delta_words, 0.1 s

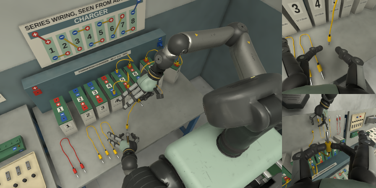R 2 759 491, -43 87 -25, -74 -49 -45, 9, tips 0 -16 128, 23 82 144, 0 11 130, -23 82 144. L -51 1081 467, -9 53 84, 100 8 6, 34, tips 0 26 144, 23 -102 129, 0 -25 146, -23 -103 129. Base. Camera 1918, 2 82 57, 100 -2 0

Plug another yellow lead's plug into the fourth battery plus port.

R right 0 close 9t500508495i500500500m500486492r500500500 L down 1 away 9 tipnear 4 ccw 1 open 1t500501500i500500500m500500500r500500500 B500500500
